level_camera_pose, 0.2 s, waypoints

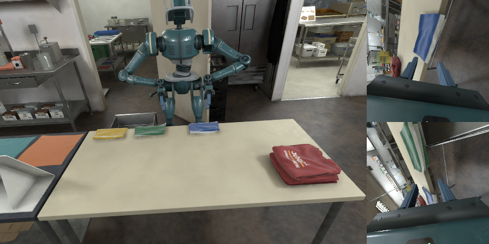R -176 667 1276, 10 45 -89, 3 89 46, 51. L 137 648 1232, -6 54 -84, -6 84 54, 50. Base. Camera 1524, -3 53 85, 100 5 0
R456667569510545411503589546051 L534662558494554416494584554050 B500500500

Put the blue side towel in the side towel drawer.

R466668564512541410505591542051 L535665557493547412493588548050
